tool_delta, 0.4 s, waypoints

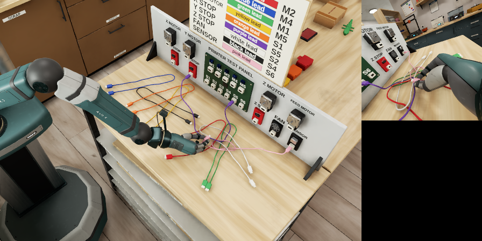R 77 974 679, 72 43 55, 61 0 -80, 1, tips 15 35 125, 16 58 126, 7 44 67. Base. Camera 1009, -1 78 62, 100 1 0

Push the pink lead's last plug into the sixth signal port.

R478517481496499501499t500506499i501494498m500500500 B500500500
